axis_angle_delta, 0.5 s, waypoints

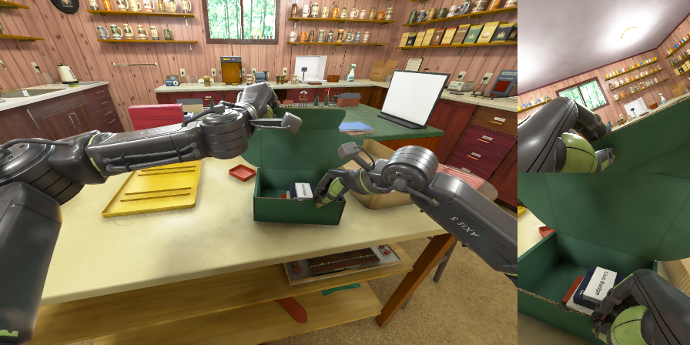R 519 -76 85, -4 46 -88, 99 11 1, 0, tips 15 41 124, 22 53 126, 3 53 124, -13 53 122, -24 53 109. L 599 63 289, 80 -23 -55, -58 -6 -82, 0, tips 17 -42 124, 24 -55 126, 5 -53 126, -13 -52 122, -27 -50 110. Base. Head 10 32. Camera 107 15 415, 84 14 -52, 17 -99 0

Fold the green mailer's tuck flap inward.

right position: 0.0 0.0 -0.4; rotation: 0.54 0.68 -0.49 1.0; thumb: 0.5 2.9 -1.4; index: -0.2 -1.4 -0.6; middle: 0.1 -0.6 -0.3; ring: 0.1 -0.5 -0.2; little: -0.5 -0.1 0.0
left position: -1.2 -0.3 -5.2; rotation: 0.98 0.04 -0.20 0.6; thumb: 0.1 -1.2 -0.5; index: -0.3 0.8 -0.3; middle: 0.0 0.4 -0.2; ring: 0.0 0.2 -0.1; little: 0.0 0.0 0.0
base: 0.0 0.0 0.0
